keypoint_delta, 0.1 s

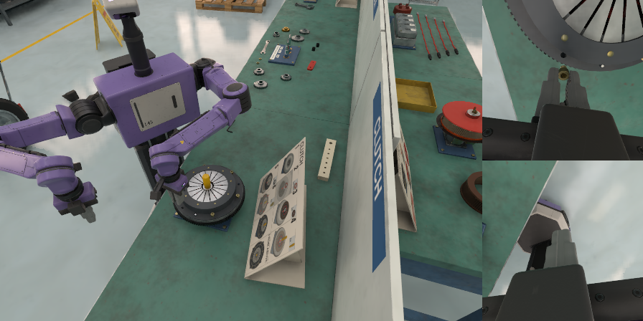R -468 716 456, 0 100 1, -91 0 -41, 0. L -237 786 567, 0 100 0, 87 0 -49, 12. Base. Camera 927, -2 73 69, 100 2 0

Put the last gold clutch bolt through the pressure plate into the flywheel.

R500500500 L500511501489500505509500494 B500500500
